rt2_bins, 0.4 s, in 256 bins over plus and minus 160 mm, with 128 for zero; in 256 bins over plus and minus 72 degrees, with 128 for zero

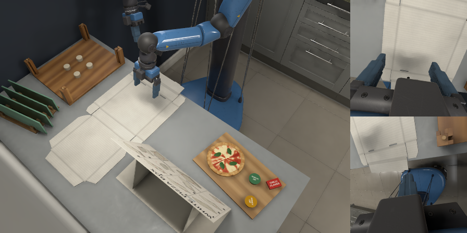R 367 -219 151, 24 36 -90, 0 -93 -37, 0. L 563 25 155, 17 0 -99, 0 -100 0, 94. Base. Camera 1082 635 1109, -42 -37 -83, -64 76 -1

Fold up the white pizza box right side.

0 128 128 100 128 128 128 255 128 128 100 128 128 128 0 128 128 128
